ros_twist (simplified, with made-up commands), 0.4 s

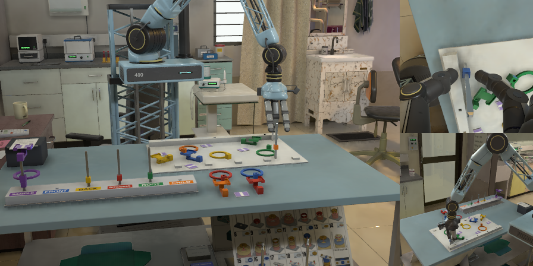R 503 419 70, 5 -1 -100, 97 -25 5, 28, tips 0 -26 176, 30 125 157, 0 25 178, -30 124 157. Base. Camera 2092 -330 524, -93 26 -27, 27 96 -1

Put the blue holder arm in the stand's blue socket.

twist: {linear: {x: 0.000, y: 0.000, z: -0.022}, angular: {x: 0.00, y: 0.00, z: 0.00}}
gripper: {position: 0.028}
thumb: {thumb_x: 0.000, thumb_y: 0.000, thumb_z: 0.000}
index: {index_x: 0.000, index_y: 0.000, index_z: 0.000}
middle: {middle_x: 0.000, middle_y: 0.000, middle_z: 0.000}
ring: {ring_x: 0.000, ring_y: 0.000, ring_z: 0.000}
cmd_vel: {linear: {x: 0.000, y: 0.000}, angular: {z: 0.000}}
